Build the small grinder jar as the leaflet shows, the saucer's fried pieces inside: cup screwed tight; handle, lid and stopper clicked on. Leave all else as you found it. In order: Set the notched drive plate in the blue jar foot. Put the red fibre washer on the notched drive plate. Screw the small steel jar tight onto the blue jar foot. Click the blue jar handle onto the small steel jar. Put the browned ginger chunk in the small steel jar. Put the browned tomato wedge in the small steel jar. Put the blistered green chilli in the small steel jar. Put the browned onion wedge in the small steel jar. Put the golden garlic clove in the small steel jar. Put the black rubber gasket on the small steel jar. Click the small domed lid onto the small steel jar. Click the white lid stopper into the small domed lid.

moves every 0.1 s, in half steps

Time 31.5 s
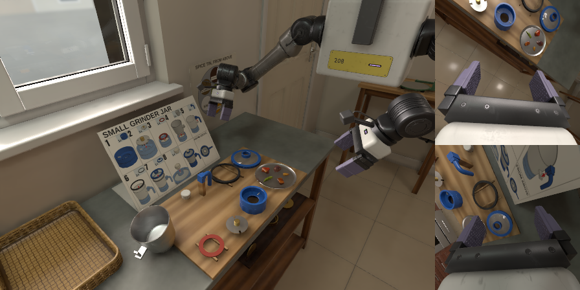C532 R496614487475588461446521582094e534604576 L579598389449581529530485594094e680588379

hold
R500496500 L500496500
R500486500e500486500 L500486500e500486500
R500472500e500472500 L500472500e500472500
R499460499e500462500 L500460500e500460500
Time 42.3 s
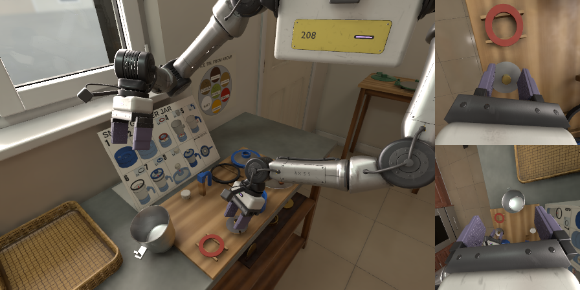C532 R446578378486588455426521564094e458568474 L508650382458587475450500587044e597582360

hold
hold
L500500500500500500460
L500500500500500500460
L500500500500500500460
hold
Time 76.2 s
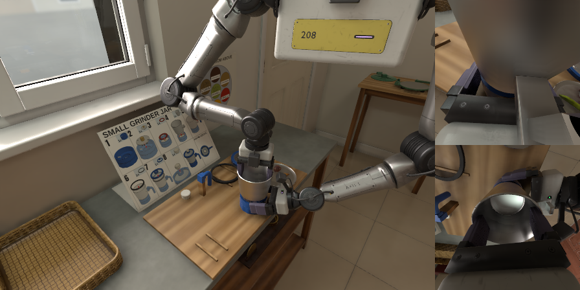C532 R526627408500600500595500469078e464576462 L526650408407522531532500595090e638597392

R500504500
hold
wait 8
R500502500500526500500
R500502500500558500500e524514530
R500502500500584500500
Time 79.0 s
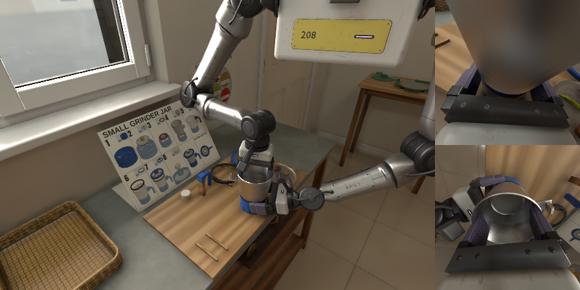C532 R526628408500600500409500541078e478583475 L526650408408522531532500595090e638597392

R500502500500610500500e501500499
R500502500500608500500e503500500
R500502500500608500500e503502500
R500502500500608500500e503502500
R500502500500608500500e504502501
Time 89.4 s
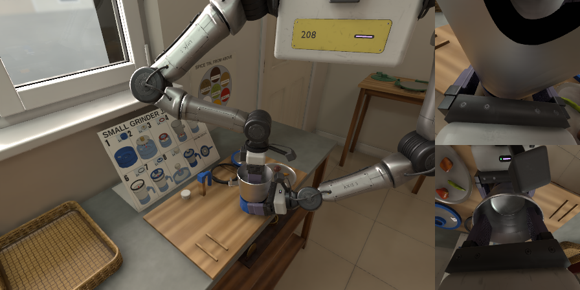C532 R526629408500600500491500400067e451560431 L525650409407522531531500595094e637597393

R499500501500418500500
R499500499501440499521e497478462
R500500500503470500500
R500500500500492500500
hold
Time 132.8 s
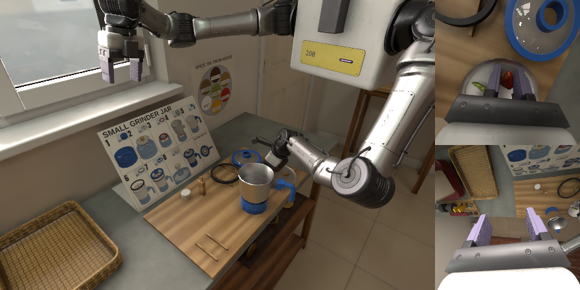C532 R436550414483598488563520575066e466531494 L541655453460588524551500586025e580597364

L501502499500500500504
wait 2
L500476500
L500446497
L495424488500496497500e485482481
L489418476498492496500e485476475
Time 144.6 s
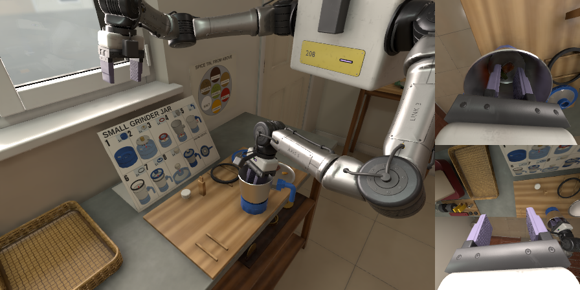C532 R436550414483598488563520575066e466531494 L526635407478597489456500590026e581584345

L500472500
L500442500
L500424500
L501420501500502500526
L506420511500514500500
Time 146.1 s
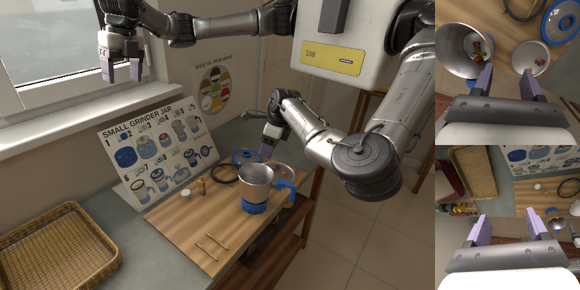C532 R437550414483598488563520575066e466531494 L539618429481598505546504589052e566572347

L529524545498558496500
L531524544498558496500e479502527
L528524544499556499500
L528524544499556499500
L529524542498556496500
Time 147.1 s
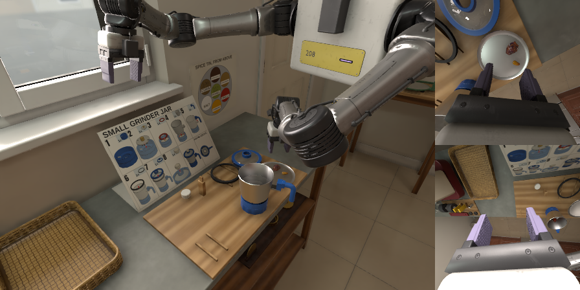C532 R436550414483598488563520575066e466531494 L554633453498599513600502502052e548566368

L518558525500542497500e443444578
L509554514499530499500e451446572
L502544504499518499500e470466554
L503524500e487484526
L501506499
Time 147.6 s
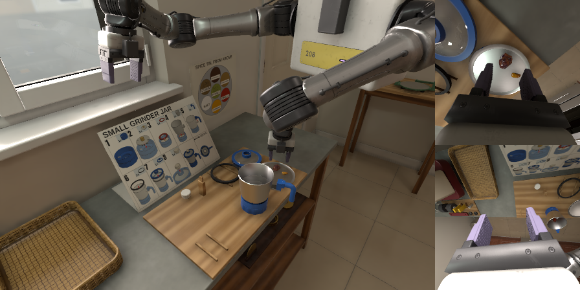C532 R437550414483598488563520575066e466531494 L557645456503599512597500477052e538556384

hold
hold
L499518507500502500495e499506516
L498538514500504500500e497510530
L499544516e498512536
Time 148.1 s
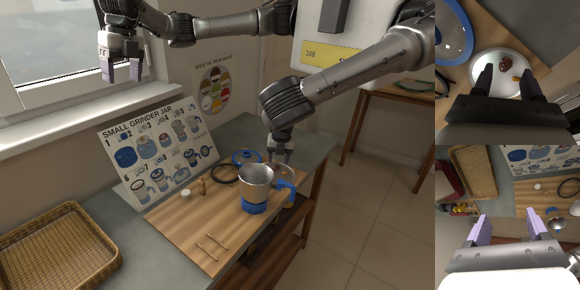C532 R436550414483598488563520575066e466531494 L556649457503599512597500476052e537557387

L499538510500502500500e499510528
L499532504500502500496e501512520
L499528501e504512514
L499516501e503508506
Le501502501
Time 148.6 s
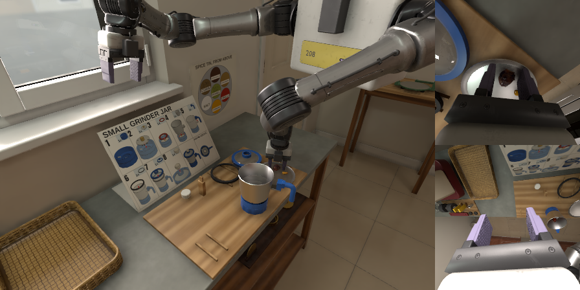C532 R436549414483598488563520575066e466531494 L556657459503599512597500474043e538560392

hold
L500504500500500500495
hold
L499502499500498503495
hold
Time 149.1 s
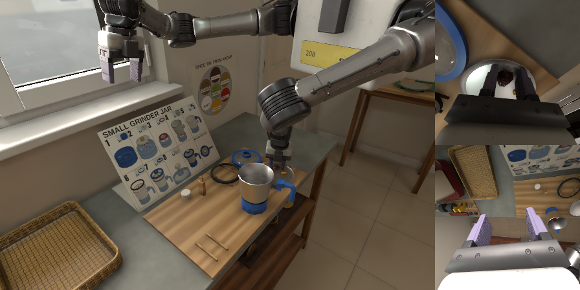C532 R437550414483598488563520575066e466531494 L556657459504599512597500475033e538560392

L499502499499500501495
hold
L499504499499500501495
hold
L499504499500500500495
L499504499500500500504
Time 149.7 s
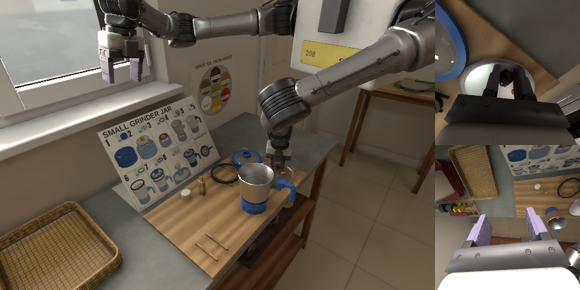C532 R436550414483598488563520575066e466531494 L557657459504599512597500474028e538560392

hold
hold
L499474499
L496444496500496500500e493474472
L488426481501488501504e497468446
L478422464501478501500e499458432
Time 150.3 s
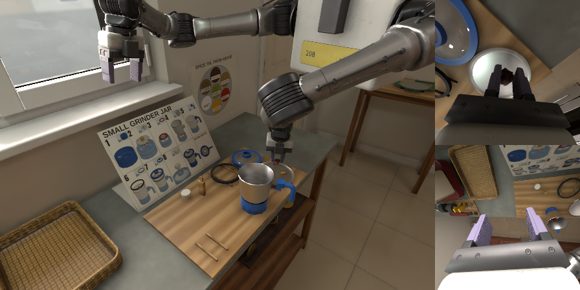C532 R437550414483598488563520575066e466531494 L555645456502599513598501480024e537555386

L468424446504468501500e504450418
L458432433504460501500e514450407
L455438424504456501500e525454401
L452440425504454501500
L452442425506454503500
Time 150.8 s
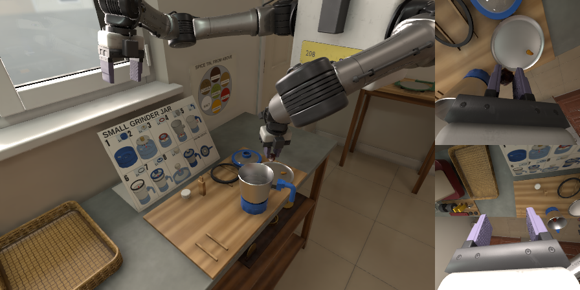C532 R436550414483598488563520575066e466531494 L543627438495599516598502519024e541542362

L454442423506454503500
L455442424504454501500
L452442425504456501500
L452446425504454501500
L455458424504454501500
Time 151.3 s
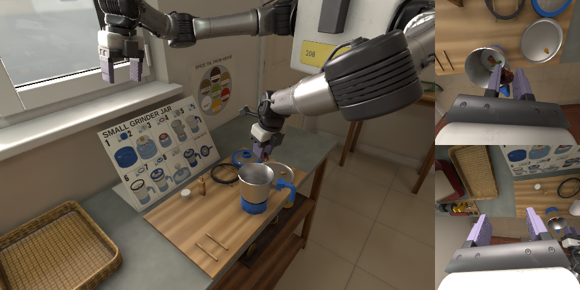C532 R436550414483598488563520575066e466531494 L531612417486598517581501558024e553529341

L461494438504460501500
L471530455504468501500
L486548477504480501500
L497548492501490501500
L500530500
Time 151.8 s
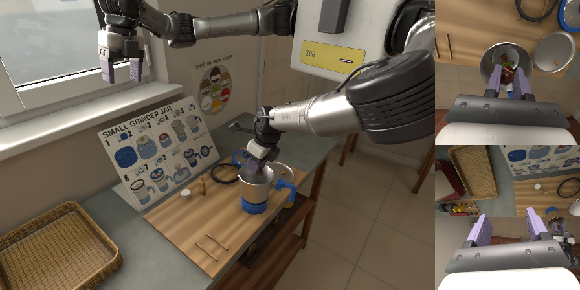C532 R437550414483598488563520575066e466531494 L526620409482597517567500574024e560534335

hold
L499500499
hold
L500504500
L500522500
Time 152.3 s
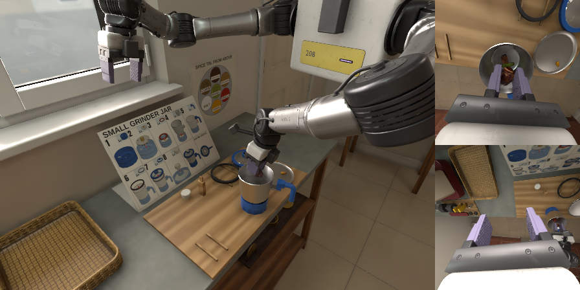C532 R436550414483598488563520575066e466531494 L526621409482597516567500574024e560535335

L500542500
L500550500
L500548500
L500542500
L500536500500500500516
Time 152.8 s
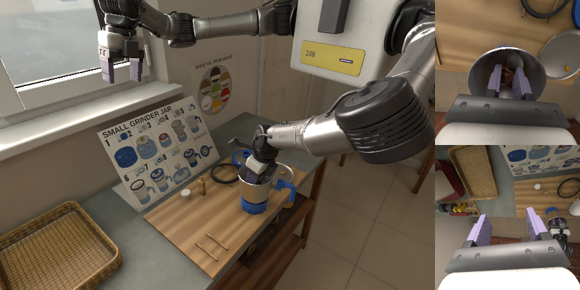C532 R436550414483598488563520575066e466531494 L526633409482597517567500574024e560544337

L500522500
hold
hold
hold
hold
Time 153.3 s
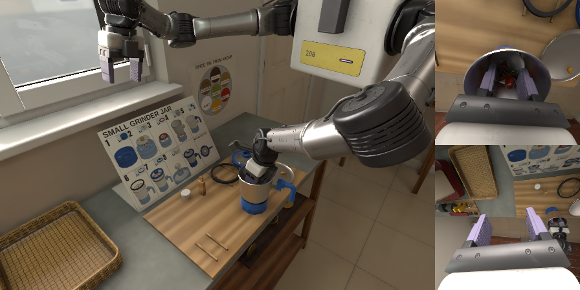C532 R436550414483598488563520575066e466531494 L526635409482597516567500574040e560546338

hold
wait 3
L500472500e504488493
L500442500
L499424499
L501420501500500500505
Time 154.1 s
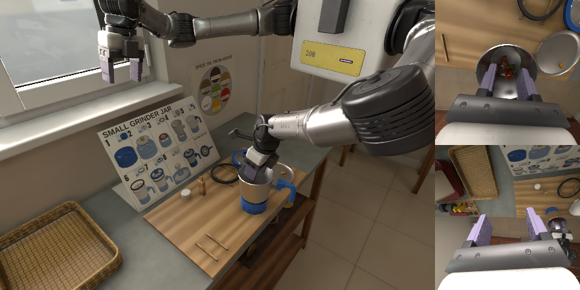C532 R436550414483598488563520575066e466531494 L526623409482597516567500574040e560539336

L512420514501496501500
L526432531502490504500
L542472552505484507500
L556516569506480508500
L563540576506478511500
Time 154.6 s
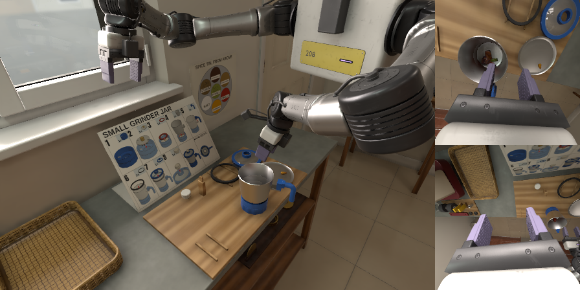C532 R436550414483598488563520575066e466531494 L536615421474595517557501582045e559539337

L562546575506478511500
L560546573506478511500
L560546573506478511500
L563548573506478511500e518620567
L559552569506478511500
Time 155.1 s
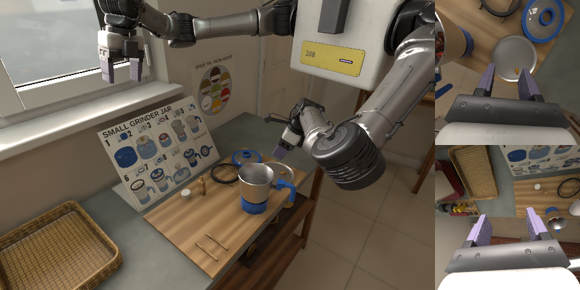C532 R436550414483598488563520575066e466531494 L553627441461591515538501592045e560569352

L548560554506482508500
L533566538503486506500
L519564520502490504500
L508554510
L501530501
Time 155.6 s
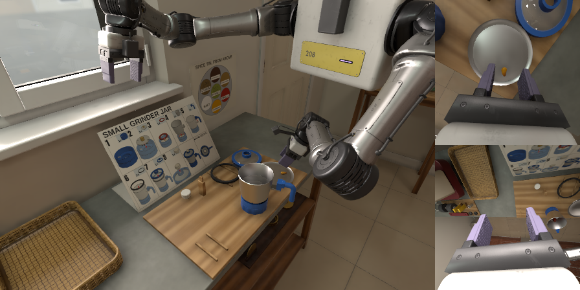C532 R437550414483598488563520575066e466531494 L559643448456589513529500596045e567587363

L501510499500500500500
hold
hold
L496518502500506500495
L494536503500512500500
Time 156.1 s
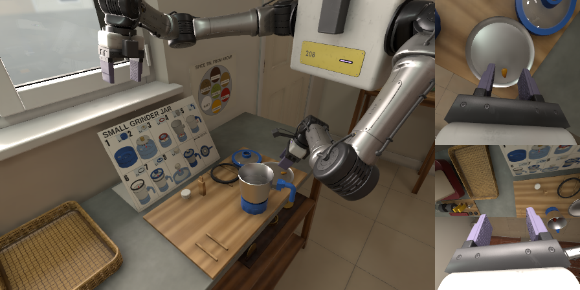C532 R436550414483598488563520575066e466531494 L558646449456589515532500595045e568587363

L496542502500514500500e517510496
L499542501500512500500e531520493
L500538500e527520497
L501530501500502500495
L500516500
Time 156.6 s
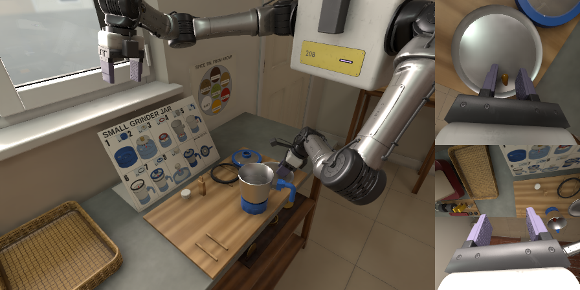C532 R436550414483598488563520575066e466531494 L558656449457589518538500592035e572591363

L500504500500500500497
hold
L500504500500500500495
hold
L500504500500500500495
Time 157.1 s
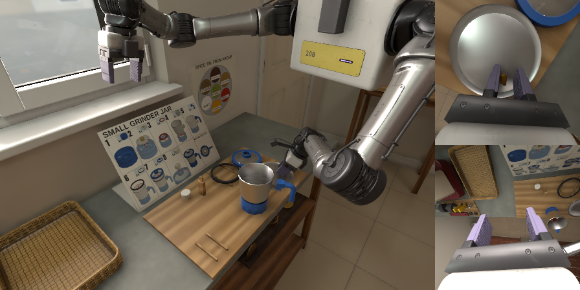C532 R436550414483598488563520575066e466531494 L558655449457589518538500592024e572591363

hold
L499504499500500500495
hold
L501504499500500500495
hold
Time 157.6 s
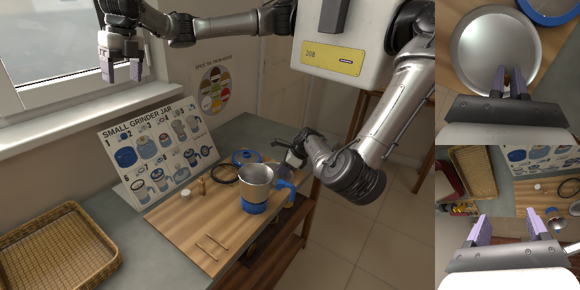C532 R436550414483598488563520575066e466531494 L558655449457589518539500592014e572591363

L500504500500500500495
hold
hold
hold
L500504500500500500496
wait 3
L500476500
L498446496
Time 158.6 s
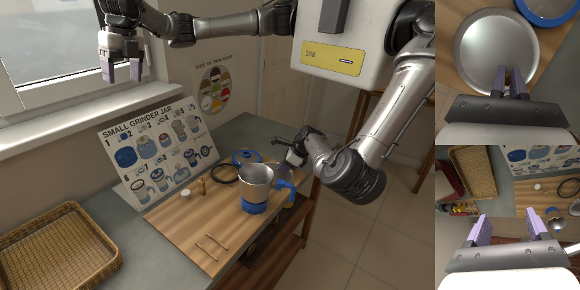C532 R437550414483598488563520575066e466531494 L558652449457589518539500592012e572591362

L489424488500496497500
L479418476498492496500
L467422459498486493500
L458428446498482493500
L450434439498480490500
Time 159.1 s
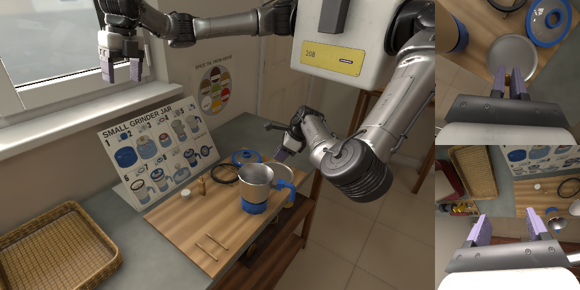C532 R436550414483598488563520575066e466531494 L550631439460591513528499596012e567580353

L447438436498480490500
L446438435498480490500
L447438433498480490500
L449440435498480490500
L449442435498478490500
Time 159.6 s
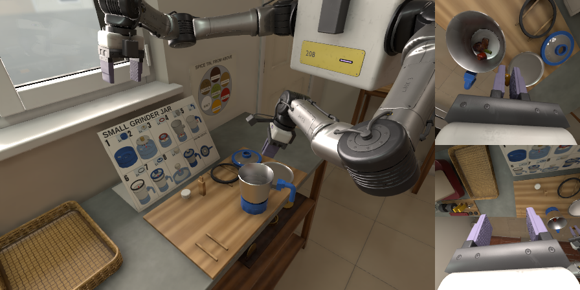C532 R436550414483598488563520575066e466531494 L536614421468595504509498600012e566562340

L446450432497478489500
L446464435497478489500
L459506450500482492500
L476546470500488494500
L491560486500492497500
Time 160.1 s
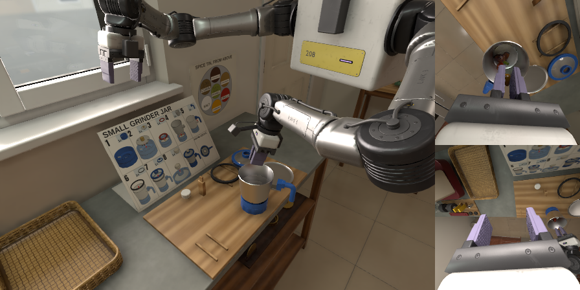C532 R437550414483598488563520575066e466531494 L526615408476597498493500600012e568555334

L497550497
L500530500
hold
hold
hold
L500520500
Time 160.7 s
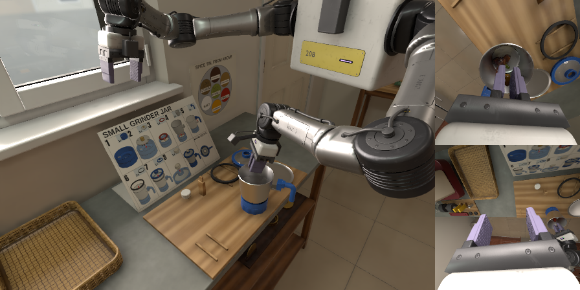C532 R436550414483598488563520575066e466531494 L525620408476597498492500600012e569559335

L500542500
L501550501
L501546501
L500540500
L501536499500500500516
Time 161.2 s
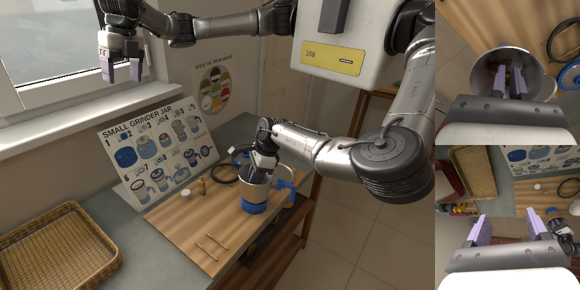C532 R436550414483598488563520575066e466531494 L525632408476597498492500600012e571565338

L500522500
hold
hold
hold
hold
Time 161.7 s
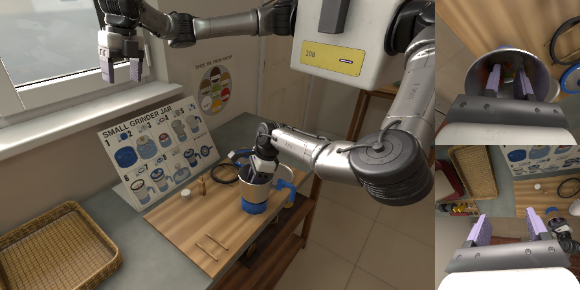C532 R436550414483598488563520575066e466531494 L525635408476597498492500600028e571566338

hold
hold
hold
hold
L500474500
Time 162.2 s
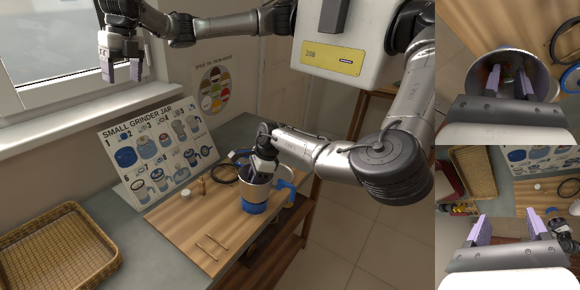C532 R436550414483598488563520575066e466531494 L525635408476597498492500600028e571566338

L500448500
L500430497
L500426500e492468488
L495422509499502501500
L488426522500506503537
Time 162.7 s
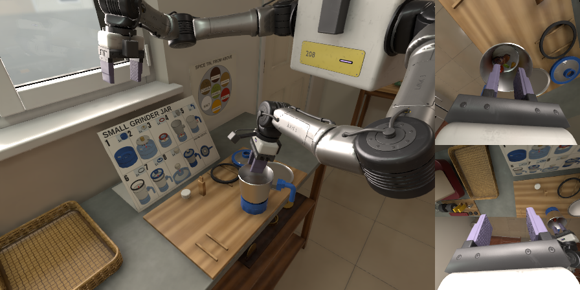C532 R437550414483598488563520575066e466531494 L525617408475597498492500600028e568558335

L473454545502514507500
L459490566501520511500
L453522579501522514500
L452538580502522515500
L453544579504522514500
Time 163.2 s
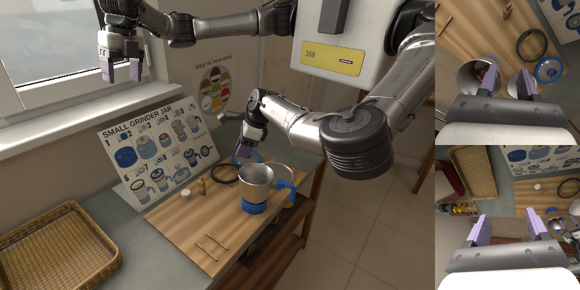C532 R436550414483598488563520575066e466531494 L515615425465594504510499600044e557559347

L453544579504522514500
L454548577502522515500
L456552573502522515500
L463560561502520513500
L471568547502516510500
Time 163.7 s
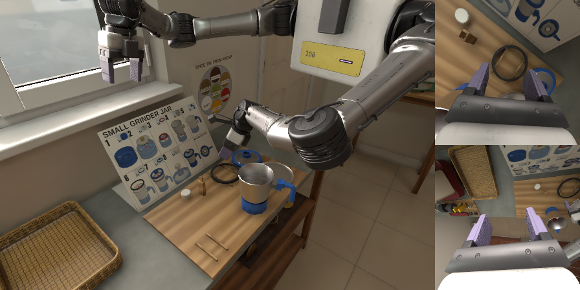C532 R436550414483598488563520575066e466531494 L503629445456589514529499596065e550567364

L483572531502510507500
L492572515502506504500
L496564504502504504500
L500550500
L501528499
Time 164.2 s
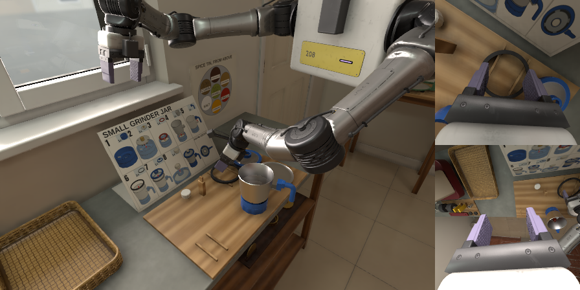C532 R437550414483598488563520575066e466531494 L500646450453587518535500594065e552576372

hold
hold
hold
L501516501
L503532500
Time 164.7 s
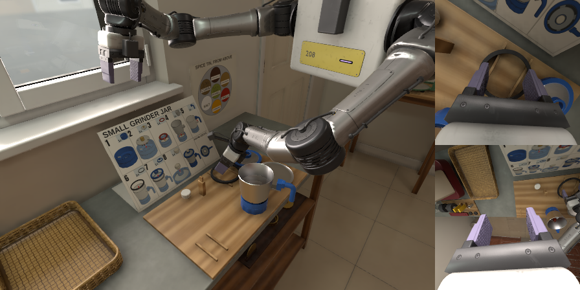C532 R436550414483598488563520575066e466531494 L500648449453587518535500594065e553577372

L503536500
L503530500500500500527
L500516500
hold
L500502500500502500500
